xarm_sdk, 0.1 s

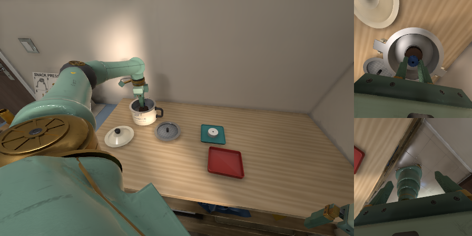R 383 -152 189, 0 0 -100, 0 -100 0, 110. L 390 676 117, -1 0 -100, 62 78 0, 26. Base. Head 48 42. Camera 107 63 577, 50 55 -67, 74 -67 0
right.set_servo_cartesian([382.6, -151.6, 189.3, 180.0, 0.1, 0.0])
right.set_gripper_position(850)
left.set_servo_cartesian([389.7, 675.5, 117.1, -179.7, -0.5, 141.5])
left.set_gripper_position(204)
base.move(0.0, 0.0, 0.0)
head.move(47.9, 41.9)

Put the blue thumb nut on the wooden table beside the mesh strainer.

right.set_servo_cartesian([382.3, -151.9, 189.5, 180.0, 0.0, 0.0])
left.set_servo_cartesian([379.5, 661.0, 138.6, -179.7, -0.5, 137.0])
left.set_gripper_position(107)
head.move(47.8, 41.9)
